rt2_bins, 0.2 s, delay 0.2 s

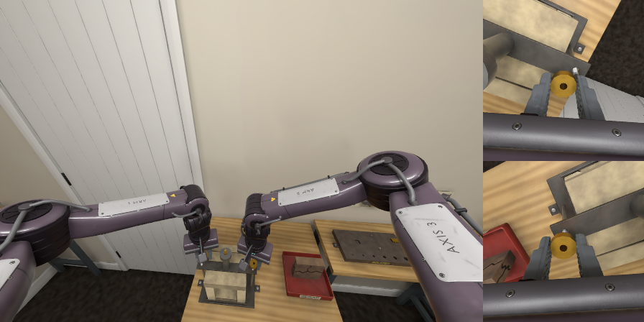R 454 -85 198, 0 0 -100, 47 88 1, 28. L 494 94 203, 0 0 -100, -13 99 0, 28. Base. Camera 147 -9 817, 86 -9 -51, -10 -99 0

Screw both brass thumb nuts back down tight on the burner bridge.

0 128 128 128 128 128 128 221 128 128 128 128 128 128 221 128 128 128
